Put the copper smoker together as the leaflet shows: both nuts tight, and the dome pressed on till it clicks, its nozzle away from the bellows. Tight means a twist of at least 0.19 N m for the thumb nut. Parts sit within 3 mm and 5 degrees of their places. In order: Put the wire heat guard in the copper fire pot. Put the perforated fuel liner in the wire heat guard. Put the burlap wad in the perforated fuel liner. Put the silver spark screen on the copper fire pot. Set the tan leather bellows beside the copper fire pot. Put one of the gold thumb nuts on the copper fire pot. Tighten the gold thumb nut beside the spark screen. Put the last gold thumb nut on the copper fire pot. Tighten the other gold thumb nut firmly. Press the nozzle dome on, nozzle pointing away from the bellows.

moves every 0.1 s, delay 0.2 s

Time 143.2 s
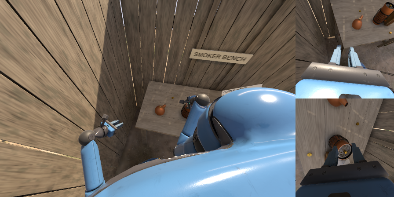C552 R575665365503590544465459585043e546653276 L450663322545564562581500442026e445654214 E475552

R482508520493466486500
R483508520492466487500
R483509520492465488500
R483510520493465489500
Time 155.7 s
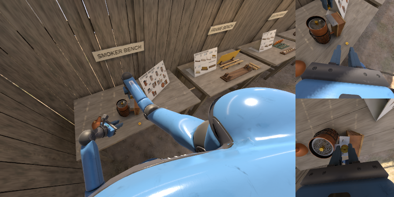C552 R461675387500600500594500533023e504624320 L450662322545565562581500442026e445654214 E475552

R498512501501500501500
R500509500
R501507500
R500505500
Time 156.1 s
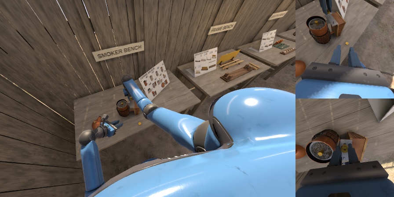C553 R460681387500600500594500534023e505624320 L450663321545565562581500442026e445654213 E475552

R500505499
R500507499
hold
hold
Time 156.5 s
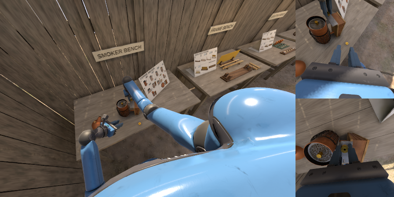C552 R460684387499600501594500534023e504624320 L450663322545564562581500442026e445654214 E475552

R500500500
hold
R500500500500503500500 L500500501500500500480
R500500500500522500500 L497501506500499500500
R500500500500543500500 L494503514501497500500
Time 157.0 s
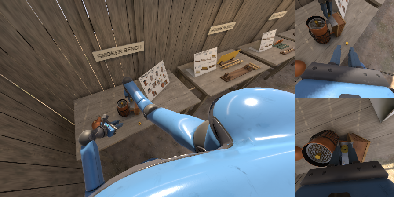C552 R460684387500600500594500533023e504624320 L450663322545564562581500442026e445654214 E475552

R500500499500552500500 L489505527502495499500
R501500499500554500500 L484507539503493499500
R500500500500554501500 L480510549504491499500
R500500500500554501500 L477511556505489498500
